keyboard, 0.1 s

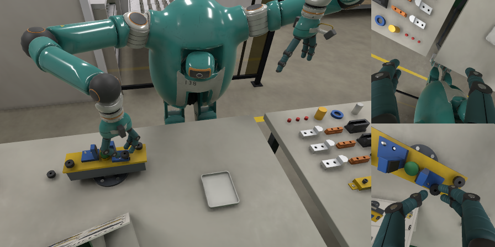R -184 569 452, 0 100 0, 77 0 64, 22, tips 0 -19 144, 12 18 146, -12 22 146. L 369 396 702, 0 100 -1, -81 -1 -59, 126, tips 0 75 145, 12 -74 147, -12 -74 147. Base. Camera 1548, 1 70 71, 100 -2 0

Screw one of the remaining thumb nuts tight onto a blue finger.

R> a9 r17 s1 q1 z10 thumb 0 -1 1
